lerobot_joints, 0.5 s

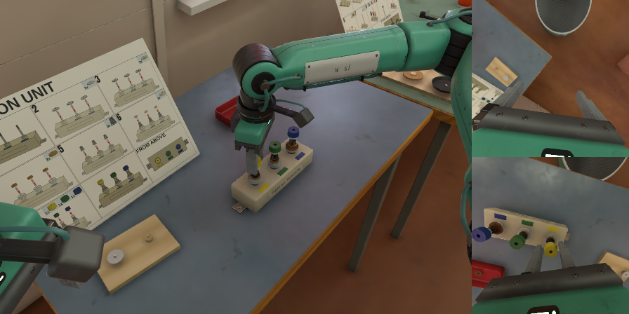R joints -3 95 4 117 -85 89 -148, 435 -498 105, 1 1 -100, 8 100 1, 33. L joints 115 12 -88 86 -66 98 -104, 537 -40 306, 0 0 -100, 0 100 0, 110. Torso joints 574. Base. Camera 326 34 636, 20 -70 -69, -97 -24 -3
{"right_j1.pos": -2.7, "right_j2.pos": 94.9, "right_j3.pos": 4.2, "right_j4.pos": 116.8, "right_j5.pos": -84.8, "right_j6.pos": 88.5, "right_j7.pos": -148.1, "right_grip.pos": 30, "left_j1.pos": 115.3, "left_j2.pos": 11.8, "left_j3.pos": -88.2, "left_j4.pos": 85.6, "left_j5.pos": -65.7, "left_j6.pos": 98.4, "left_j7.pos": -103.9, "left_grip.pos": 100, "t1.pos": 574.2, "forward.pos": 0.0, "left.pos": 0.0, "turn_left.pos": 0.0}

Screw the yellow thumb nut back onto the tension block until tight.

{"right_j1.pos": -0.4, "right_j2.pos": 93.2, "right_j3.pos": 3.1, "right_j4.pos": 116.9, "right_j5.pos": -85.8, "right_j6.pos": 89.9, "right_j7.pos": -148.2, "right_grip.pos": 14, "left_j1.pos": 115.3, "left_j2.pos": 11.7, "left_j3.pos": -88.2, "left_j4.pos": 85.5, "left_j5.pos": -65.7, "left_j6.pos": 98.5, "left_j7.pos": -103.9, "left_grip.pos": 100, "t1.pos": 574.2, "forward.pos": -0.1, "left.pos": 0.1, "turn_left.pos": 0.0}
